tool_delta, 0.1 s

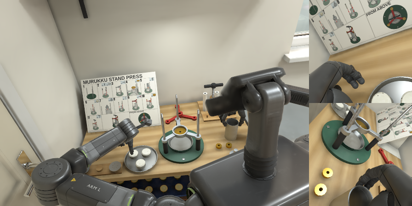R 294 701 767, 0 100 0, -97 0 23, 50, tips 15 14 124, 24 78 125, 6 80 125, -11 43 56, -22 42 51. L -207 727 690, 0 100 0, 52 0 -86, 57, tips 15 -11 125, 23 -83 126, 6 -83 125, -10 -40 66, -21 -39 59. Base. Camera 794, -6 58 82, 99 11 0

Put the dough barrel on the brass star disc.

R500501497500500500485t501518497i499490498m500493499r500499500l500500500 L500500500500500500501t500500500i500500500r500500500l500500500 B500500500
